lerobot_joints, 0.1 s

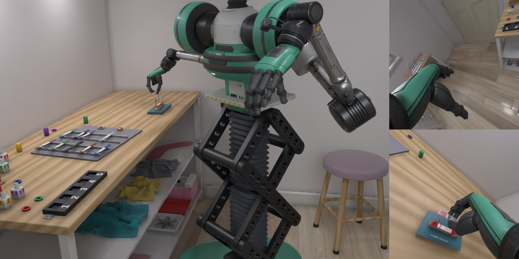R joints -51 18 88 78 76 -58 -34, -102 -753 110, 2 -3 -100, 57 -82 4, 9, tips 15 34 124, 24 57 125, 6 58 125, -10 42 56, -22 41 51. L joints -4 44 50 138 65 -109 9, 321 404 333, 0 0 -100, -100 0 0, 96, tips 15 12 123, 21 -106 124, 4 -106 125, -13 -107 122, -28 -104 102. Torso joints 298. Base. Camera 1012 1027 576, -58 -75 -31, -79 62 -4
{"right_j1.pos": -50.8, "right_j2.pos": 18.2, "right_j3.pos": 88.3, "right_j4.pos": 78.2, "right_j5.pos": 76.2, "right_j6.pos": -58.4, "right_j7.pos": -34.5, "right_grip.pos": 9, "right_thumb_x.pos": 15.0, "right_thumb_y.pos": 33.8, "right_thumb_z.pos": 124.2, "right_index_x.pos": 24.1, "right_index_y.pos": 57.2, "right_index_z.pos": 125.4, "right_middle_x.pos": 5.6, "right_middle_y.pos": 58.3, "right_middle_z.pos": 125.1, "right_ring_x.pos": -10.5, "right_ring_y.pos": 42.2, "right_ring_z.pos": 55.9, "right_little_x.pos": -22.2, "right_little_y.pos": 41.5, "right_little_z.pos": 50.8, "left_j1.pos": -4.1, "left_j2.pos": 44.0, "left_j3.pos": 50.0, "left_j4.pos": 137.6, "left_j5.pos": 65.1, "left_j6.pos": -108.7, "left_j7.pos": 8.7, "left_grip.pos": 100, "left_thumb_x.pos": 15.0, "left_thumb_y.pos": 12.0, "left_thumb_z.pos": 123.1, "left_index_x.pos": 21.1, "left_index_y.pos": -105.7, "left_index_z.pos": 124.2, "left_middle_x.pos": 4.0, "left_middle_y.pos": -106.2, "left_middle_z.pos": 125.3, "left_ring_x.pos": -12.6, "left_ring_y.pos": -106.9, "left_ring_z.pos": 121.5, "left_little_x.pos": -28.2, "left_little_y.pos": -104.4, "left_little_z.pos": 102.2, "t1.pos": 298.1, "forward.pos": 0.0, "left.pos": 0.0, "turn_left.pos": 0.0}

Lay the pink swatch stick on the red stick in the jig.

{"right_j1.pos": -50.9, "right_j2.pos": 18.6, "right_j3.pos": 88.8, "right_j4.pos": 76.1, "right_j5.pos": 76.9, "right_j6.pos": -58.5, "right_j7.pos": -36.5, "right_grip.pos": 0, "right_thumb_x.pos": 17.0, "right_thumb_y.pos": 50.7, "right_thumb_z.pos": 118.5, "right_index_x.pos": 22.4, "right_index_y.pos": 48.6, "right_index_z.pos": 121.8, "right_middle_x.pos": 5.3, "right_middle_y.pos": 51.4, "right_middle_z.pos": 121.9, "right_ring_x.pos": -10.7, "right_ring_y.pos": 42.4, "right_ring_z.pos": 55.7, "right_little_x.pos": -21.8, "right_little_y.pos": 41.5, "right_little_z.pos": 50.7, "left_j1.pos": -4.1, "left_j2.pos": 44.0, "left_j3.pos": 50.0, "left_j4.pos": 137.6, "left_j5.pos": 65.1, "left_j6.pos": -108.7, "left_j7.pos": 8.6, "left_grip.pos": 100, "left_thumb_x.pos": 15.0, "left_thumb_y.pos": 12.0, "left_thumb_z.pos": 123.1, "left_index_x.pos": 21.1, "left_index_y.pos": -105.7, "left_index_z.pos": 124.2, "left_middle_x.pos": 4.0, "left_middle_y.pos": -106.2, "left_middle_z.pos": 125.3, "left_ring_x.pos": -12.6, "left_ring_y.pos": -106.9, "left_ring_z.pos": 121.5, "left_little_x.pos": -28.2, "left_little_y.pos": -104.4, "left_little_z.pos": 102.2, "t1.pos": 298.2, "forward.pos": 0.2, "left.pos": 0.0, "turn_left.pos": 0.0}
